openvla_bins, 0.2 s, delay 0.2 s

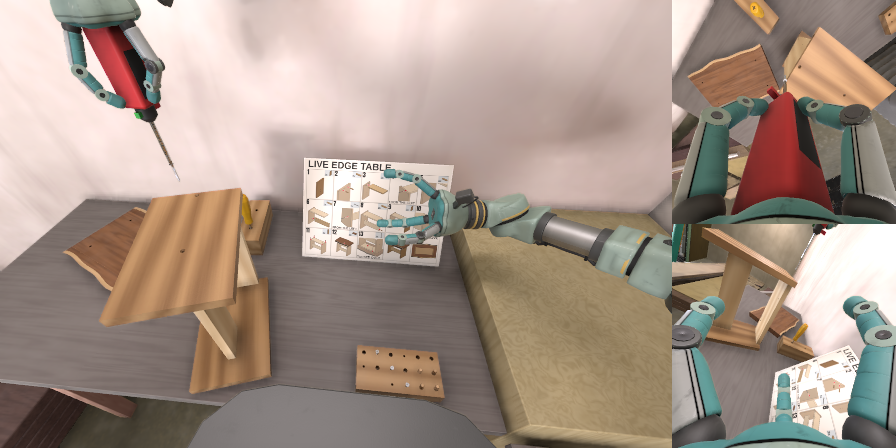R 105 -23 551, -100 -3 3, 4 -68 73, 134, tips 0 -75 147, 65 38 147, -65 37 147. L -310 -207 432, 0 71 71, 95 22 -22, 39, tips 0 25 145, 21 -16 146, -30 -10 146. Base. Head 5 44. Camera 1537, 0 -72 -70

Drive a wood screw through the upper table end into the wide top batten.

128 128 128 128 128 128 242 128 128 128 128 128 128 128 128 128 134 131 126 129 122 121 44 128 128 128 128 128 128 128 128 128 128 128 128 128 128
